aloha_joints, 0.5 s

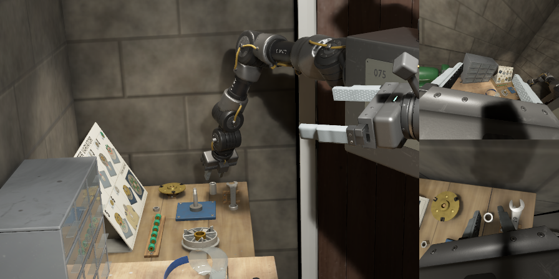R joints 52 94 -126 78 -17 -24 2, 95 -873 67, -8 -61 -79, -99 14 0, 38. L joints 56 59 -16 124 -49 14 -70, 505 215 596, 44 -89 -7, -87 -45 22, 110. Torso joints 904. Base. Camera 1101 949 865, -46 -83 -31, -87 50 -6
[0.984, 1.025, -0.272, 2.164, -0.853, 0.238, -1.223, 1.00, 0.911, 1.640, -2.201, 1.369, -0.304, -0.423, 0.029, 0.34, 0.904, 0.000, 0.000, 0.000]

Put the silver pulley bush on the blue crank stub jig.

[0.981, 1.024, -0.268, 2.164, -0.854, 0.239, -1.224, 1.00, 0.837, 1.651, -2.100, 1.435, -0.329, -0.463, 0.023, 0.34, 0.905, 0.000, 0.000, 0.000]
